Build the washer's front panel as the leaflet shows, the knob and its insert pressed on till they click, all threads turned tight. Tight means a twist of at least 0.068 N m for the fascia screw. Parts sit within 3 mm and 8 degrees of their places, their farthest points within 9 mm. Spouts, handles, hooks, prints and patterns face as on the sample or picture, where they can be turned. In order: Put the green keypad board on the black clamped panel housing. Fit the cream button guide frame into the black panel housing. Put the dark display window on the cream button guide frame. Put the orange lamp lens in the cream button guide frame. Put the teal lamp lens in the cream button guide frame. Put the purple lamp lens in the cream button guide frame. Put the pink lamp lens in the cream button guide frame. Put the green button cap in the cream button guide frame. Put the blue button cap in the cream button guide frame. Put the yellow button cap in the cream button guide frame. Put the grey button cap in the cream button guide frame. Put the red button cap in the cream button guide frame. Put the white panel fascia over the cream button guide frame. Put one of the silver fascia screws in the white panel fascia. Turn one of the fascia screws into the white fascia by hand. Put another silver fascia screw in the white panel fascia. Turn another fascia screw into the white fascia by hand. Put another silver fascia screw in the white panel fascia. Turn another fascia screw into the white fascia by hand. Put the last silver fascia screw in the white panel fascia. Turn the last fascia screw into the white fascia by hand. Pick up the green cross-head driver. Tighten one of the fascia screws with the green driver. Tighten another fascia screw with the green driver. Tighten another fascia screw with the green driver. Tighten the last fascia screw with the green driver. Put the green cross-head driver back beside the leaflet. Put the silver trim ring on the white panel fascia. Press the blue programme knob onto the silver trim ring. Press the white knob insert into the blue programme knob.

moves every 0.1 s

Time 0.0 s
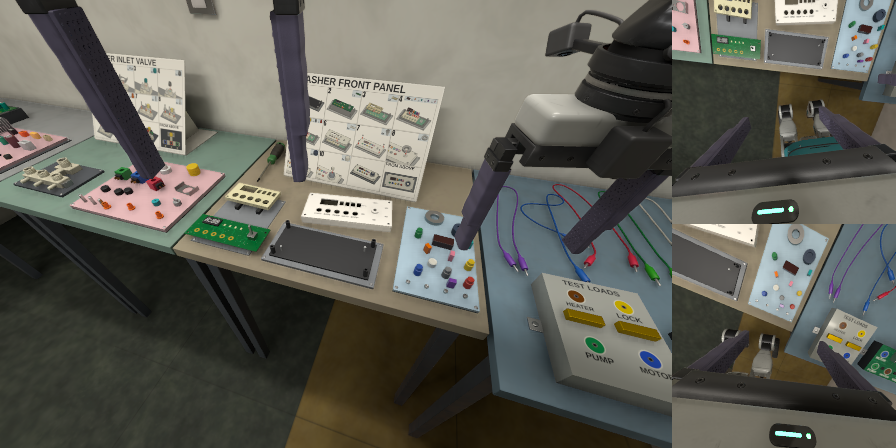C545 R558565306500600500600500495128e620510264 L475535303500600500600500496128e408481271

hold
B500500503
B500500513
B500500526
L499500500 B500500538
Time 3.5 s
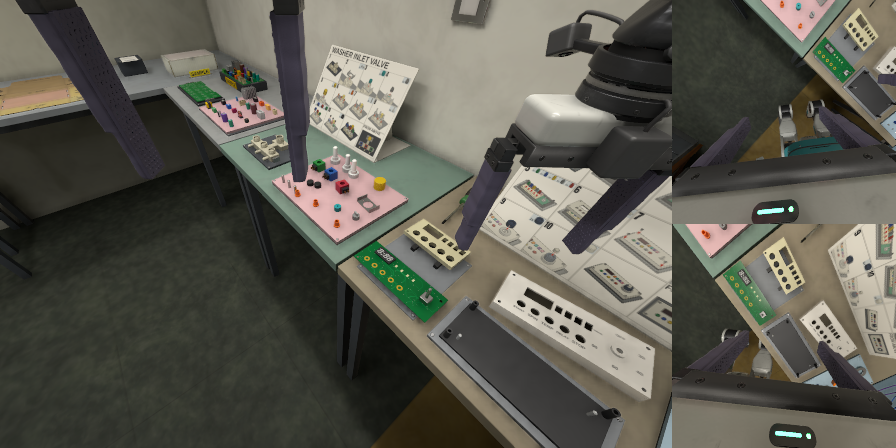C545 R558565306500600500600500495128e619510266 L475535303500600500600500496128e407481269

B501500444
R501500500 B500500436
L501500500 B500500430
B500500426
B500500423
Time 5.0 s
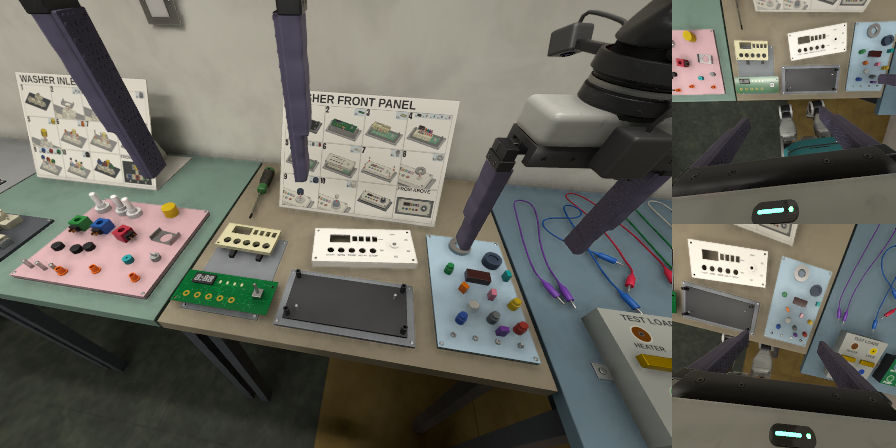C545 R559565306500600500600500495128e619510265 L475535303500600500600500496128e408481270

B500500488
R499500501
L499500500
hold
hold
hold
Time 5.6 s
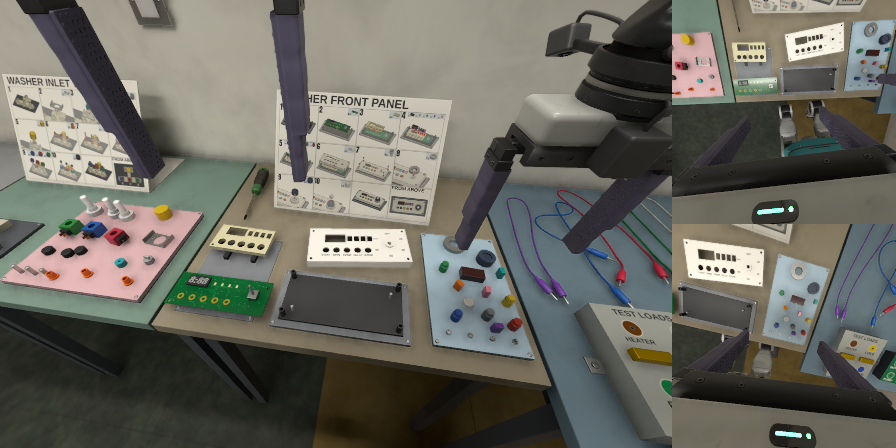C545 R558565306500600500600500495128e620510264 L475535303500600500600500496128e408481271

R502501501500505500460 L498503501500495500460
R504503503500511500460 L495507503500488500460
R508505507500520500460 L490513506500478500460
R511507509500528500500 L487517508500469500460e492500493
R513509511500534500460 L485520508500465500479e491499491
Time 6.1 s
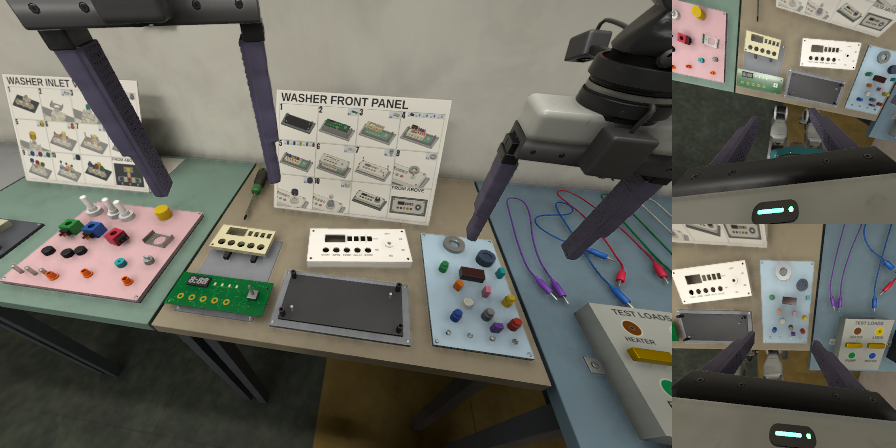C545 R561567308500600500596500473107e621511263 L471540305500600500598500520094e405481269

R514509511500536500460 L484521508500463500500e491500492
R514509510500537500460 L484521508500461500500
R513509510500537500460 L486520508500461500500e490506500
R512509510501536500460 L487519508500462500500e491508502
R512509509500536499478 L488520507500462500500e490510504
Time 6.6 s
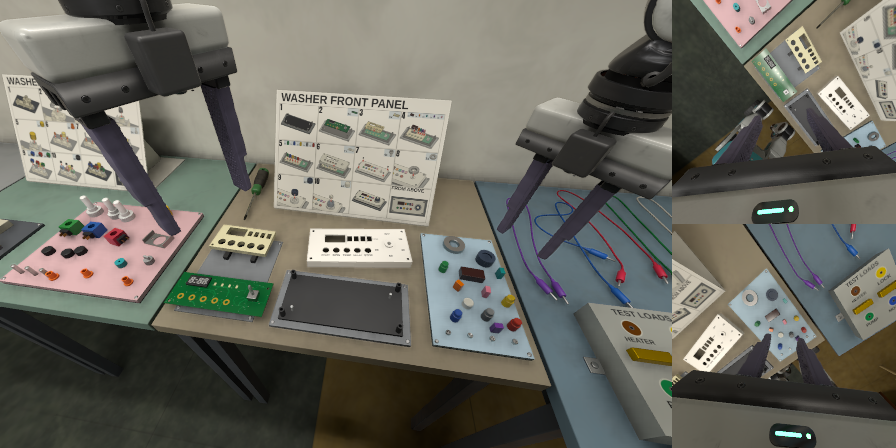C545 R569572314500600500552500414048e622513262 L463552309500600500555500584084e400483267

R511509508500537500500 L489520506500464500500e491509503
R510509508501537500500 L489520506500470500500e491510504
R510510507500533500500 L489524506500482501500e489515507
R510512508500528500500 L491527505
R511518509500517500500 L495523503
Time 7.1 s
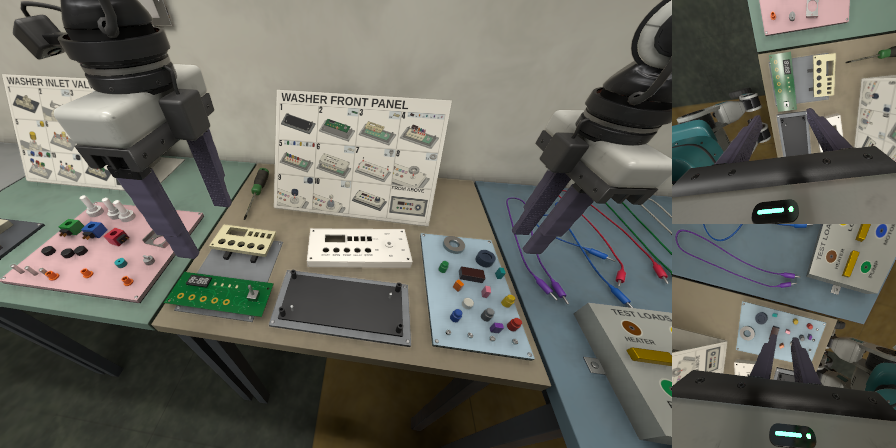C545 R574577318500600500495500400028e623514261 L457563312500600499514501599084e395490271

R511522508e502505500 L498514501
R506519505 L500506500
R502512502
R500506500
hold
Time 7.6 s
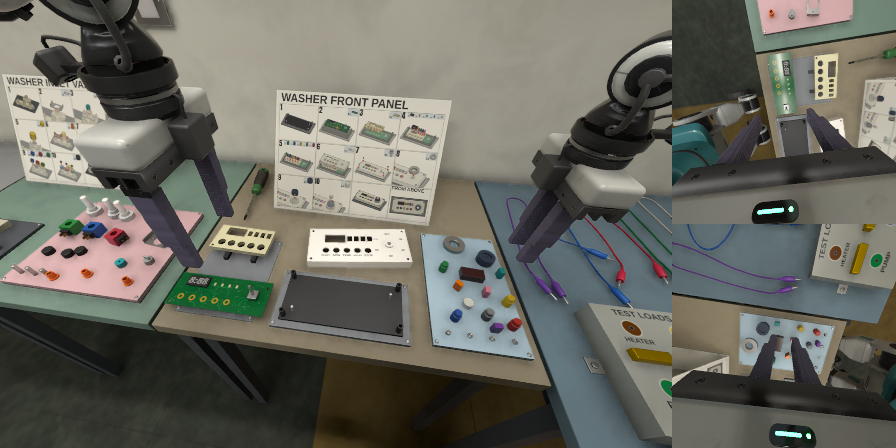C545 R578586321500600500485500401028e624516261 L456569313500600500514501599084e395492272

hold
hold
hold
L495501501
L489504502
L483516503
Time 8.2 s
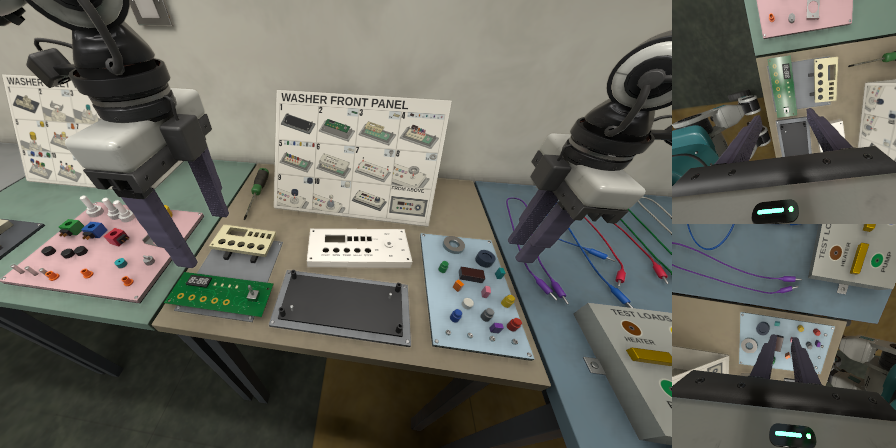C545 R577586321500600500486500401028e624516261 L453570314500600500514500599084e393493271

L481528504e482524502
L485538504
L490544503e488526508
L494545501501500500500e490526509
L497542501
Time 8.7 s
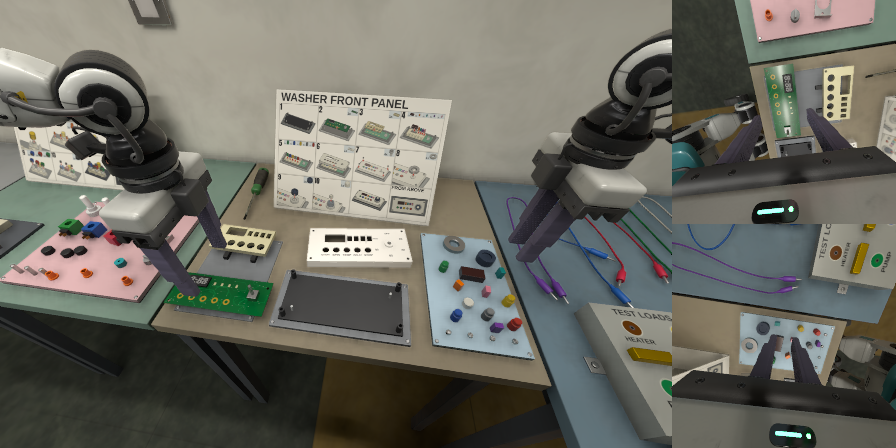C545 R577586321500600500486500401028e624516261 L447589315500600500514500599084e386506274

L498534501
L499526500e498514506
L500518500e497515505
L500511500e498511503
L500505500
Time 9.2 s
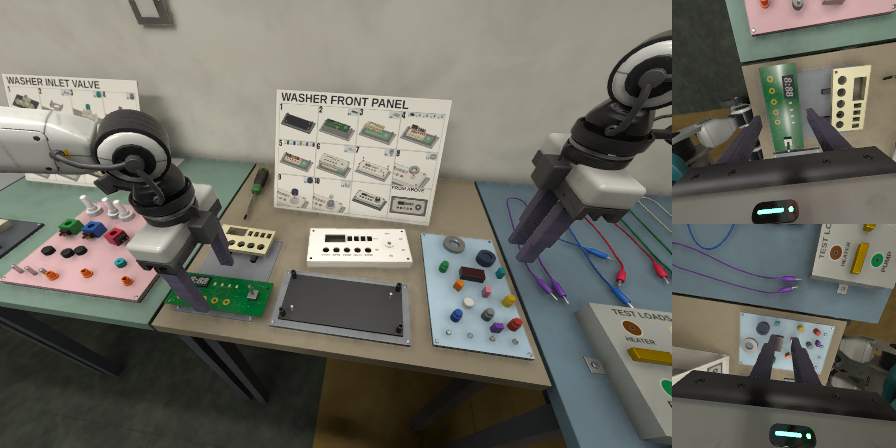C545 R577586321500600500486500401028e624516261 L447603315500600500514500599084e385514278

hold
hold
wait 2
L500504500
L500509500
L499513500
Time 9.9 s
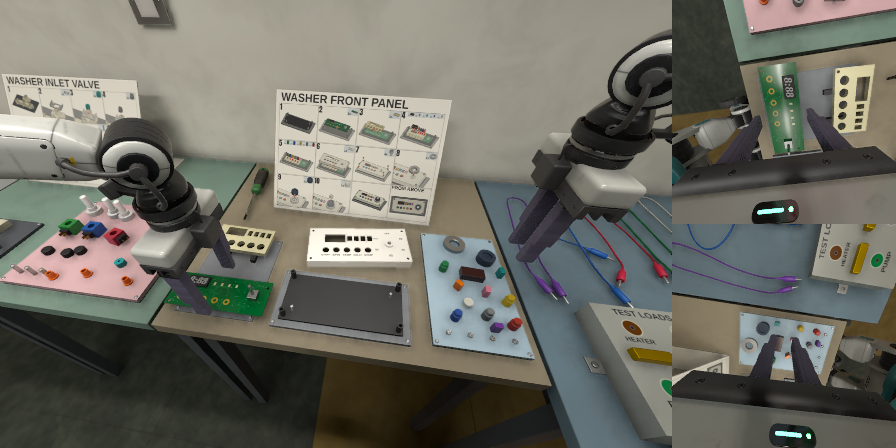C545 R577586321500600500486500401028e624516261 L447606315500600500514500599084e385514278

L499513500
L500511501
L500508500
hold
hold
L500500500500500500479
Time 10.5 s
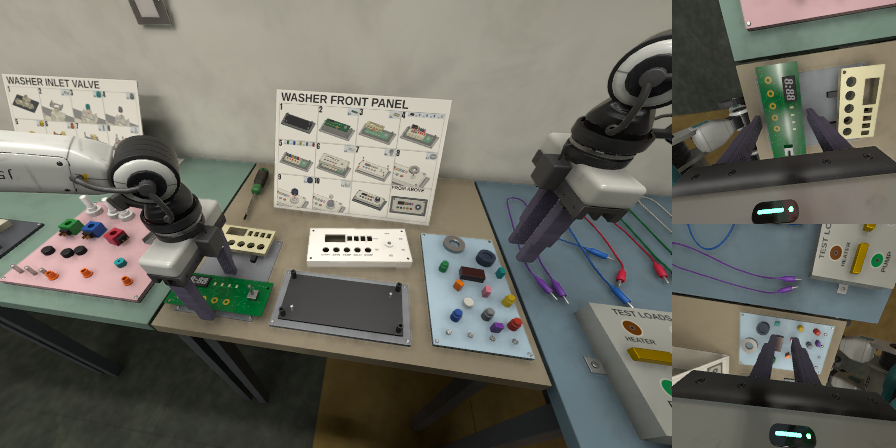C545 R577586321500600500486500401028e624516261 L446610315500600500514500599084e385517279

hold
hold
hold
hold
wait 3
L500493500
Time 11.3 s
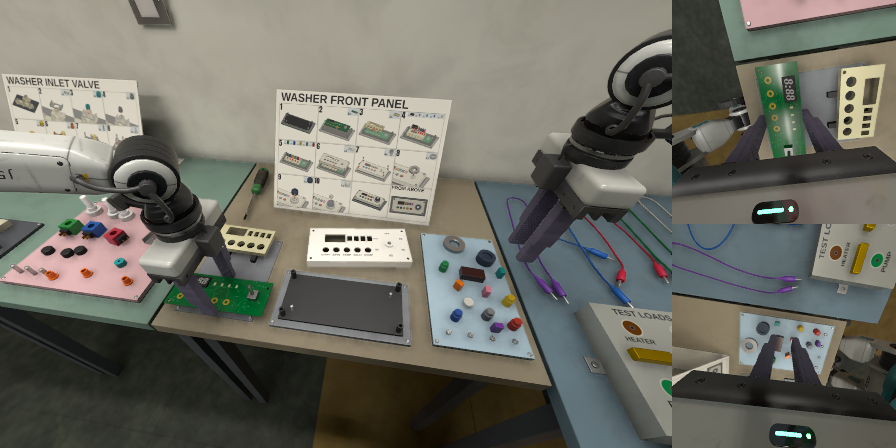C545 R577586321500600500486500401028e624516261 L446610315500600500514500599067e386517280

L502484500
L510472500
L521466498
L536474497e523481514
L548487496e536483523
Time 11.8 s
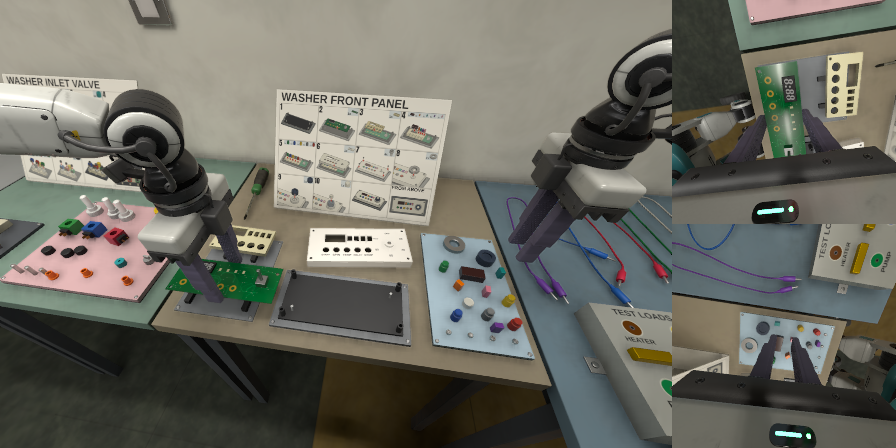C545 R577586321500600500486500401028e624516261 L453598315500600500514500599067e391510282

L554496496e542487526
L555499496e544492525
L556500495e545495522
L555501495e547497519
L553502496e547499516
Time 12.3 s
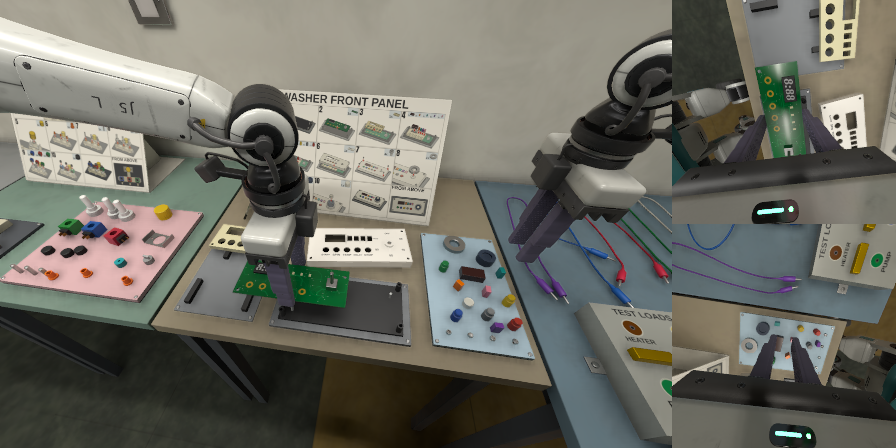C545 R577586321500600500486500401028e624516261 L482596312499600500514500599067e417505295

L550505496e544502513
L539513497e535507510
L526519498e524509507
L512518499
L503512500
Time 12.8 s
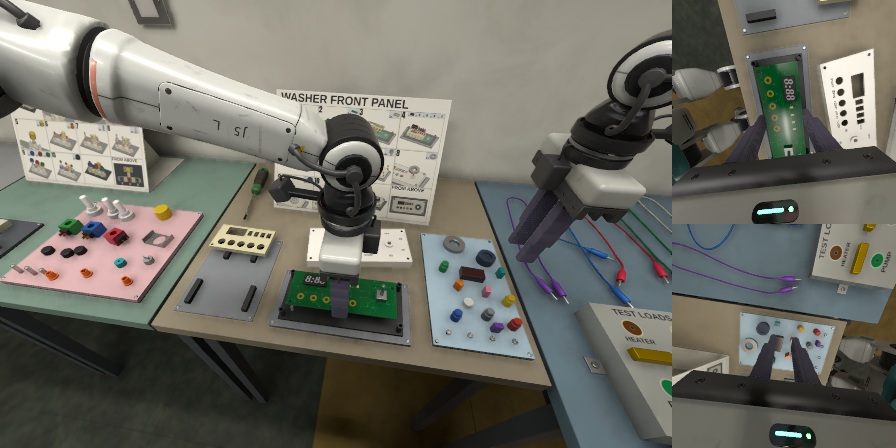C545 R577586320500600500486500401028e624516261 L503602310499600500514500599067e434509300

L499506500
hold
hold
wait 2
L500501501
L500503501
